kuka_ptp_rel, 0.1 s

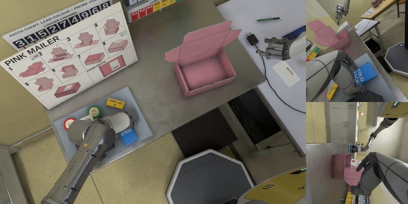R joints 22 77 -59 105 -8 36 -2, 530 -258 146, 69 50 -52, -47 86 20, 31, tips 13 18 134, 17 84 135, 7 47 80, -11 43 72. L joints 22 77 -50 117 96 -42 -52, 450 336 26, 0 -1 -100, -18 98 -1, 33, tips 13 -15 134, 17 -81 135, 7 -47 75, -11 -44 67. Torso joints 883. Base. Camera 260 298 975, 26 -10 -96, -37 -93 0

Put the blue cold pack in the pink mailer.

R: GRIP(31.6)
L: PTP_REL {A1 0.53, A2 1.66, A3 1.11, A4 1.65, A5 1.18, A6 -0.64, A7 0.98}
L: GRIP(18.0)
L: SET_index({index_x -0.1, index_y 1.4, index_z 0.0})
L: SET_ring({ring_x 0.0, ring_y -1.0, ring_z -1.8})
